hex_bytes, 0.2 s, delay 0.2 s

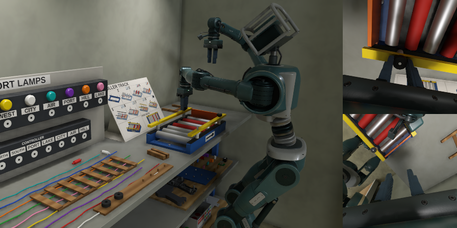R 238 158 1740, 0 100 0, -57 0 82, 32. L 91 432 1714, 0 100 0, -53 0 -85, 28. Base. Camera 1365, 1 27 96, 100 -4 0

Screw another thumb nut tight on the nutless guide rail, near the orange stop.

800800800800800800B52800800800800800800A3B800800800
